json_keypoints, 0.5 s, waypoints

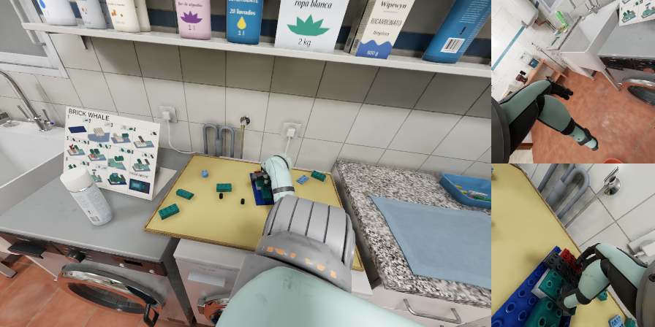R 206 -671 892, 5 -11 -99, 49 -86 12, 27, tips 13 12 91, 13 66 91, 5 37 62. L 539 153 1094, 0 0 -100, -100 0 0, 81, tips 13 10 103, 18 -89 104, 3 -90 105. Base. Head -66 36. Camera 66 -73 1432, 28 -74 -61, -91 -41 7
{"right": {"points": [199.6, -658.3, 1011.6, 194.2, -650.9, 889.6, 217.3, -691.3, 895.1], "thumb": [13.5, 11.9, 90.5], "index": [13.3, 66.0, 91.5], "middle": [5.2, 36.7, 62.0]}, "left": {"points": [539.2, 153.8, 1214.4, 488.8, 153.3, 1094.4, 589.4, 153.4, 1094.3], "thumb": [12.7, 10.3, 103.3], "index": [17.8, -89.0, 104.3], "middle": [3.4, -89.5, 105.2]}, "base": [0.0, 0.0, 0.000], "head": [-1.150, 0.629]}

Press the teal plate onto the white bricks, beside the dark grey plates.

{"right": {"points": [199.0, -658.4, 1016.8, 195.3, -652.5, 894.7, 218.4, -692.9, 901.1], "thumb": [16.6, 11.4, 91.5], "index": [13.2, 65.9, 91.5], "middle": [5.2, 36.7, 61.8]}, "left": {"points": [541.2, 148.8, 1214.3, 490.6, 148.9, 1094.4, 591.2, 148.9, 1094.2]}}
